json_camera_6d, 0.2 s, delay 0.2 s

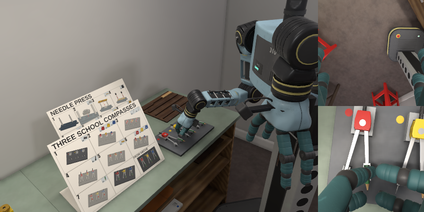R 101 129 1249, -27 70 66, 55 -45 71, 0, tips 1 0 133, 19 13 106, -19 13 106, -19 -13 105. L 225 94 503, 5 86 51, -17 -49 85, 112, tips 19 66 131, 19 -66 131, -19 -66 131, -19 66 131. Base. Camera 814, -5 -86 -51
{"right": {"position": [0.101, 0.129, 1.249], "rotation": [-0.789, -0.555, 0.265, 0.551, -0.446, 0.706], "gripper": 0.000, "thumb": [0.001, 0.000, 0.133], "index": [0.019, 0.013, 0.106], "middle": [-0.019, 0.013, 0.106], "ring": [-0.019, -0.013, 0.105]}, "left": {"position": [0.225, 0.094, 0.503], "rotation": [-0.985, 0.127, -0.120, -0.167, -0.494, 0.853], "gripper": 0.112, "thumb": [0.019, 0.066, 0.131], "index": [0.019, -0.066, 0.131], "middle": [-0.019, -0.066, 0.131], "ring": [-0.019, 0.066, 0.131]}, "base": [0.000, 0.000, 0.000]}

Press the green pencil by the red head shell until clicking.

{"right": {"position": [0.088, 0.044, 1.278], "rotation": [-0.727, -0.634, 0.265, 0.614, -0.425, 0.665], "gripper": 0.000, "thumb": [0.001, 0.001, 0.133], "index": [0.019, 0.013, 0.106], "middle": [-0.019, 0.012, 0.105], "ring": [-0.019, -0.012, 0.106]}, "left": {"position": [0.225, 0.094, 0.503], "rotation": [-0.985, 0.126, -0.121, -0.168, -0.494, 0.853], "gripper": 0.112, "thumb": [0.019, 0.066, 0.131], "index": [0.019, -0.066, 0.131], "middle": [-0.019, -0.066, 0.131], "ring": [-0.019, 0.066, 0.131]}, "base": [0.000, 0.000, 0.000]}
